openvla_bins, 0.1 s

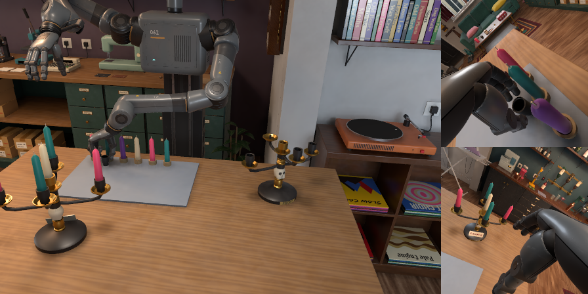R -544 -236 1120, 8 95 29, -18 30 -94, 96, tips 17 -13 122, 29 106 123, 6 107 125, -18 107 121. L -456 33 1355, -4 89 45, 98 13 -16, 36, tips 17 -20 123, 26 -73 125, 6 -72 125, -13 -40 66. Camera 1557, 3 -90 -44

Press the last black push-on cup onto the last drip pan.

128 128 128 128 128 128 255 128 128 128 128 128 128 128 128 128 128 128 128 128 130 129 128 128 128 77 128 127 128 128 129 128 128 129 128 128 128 128
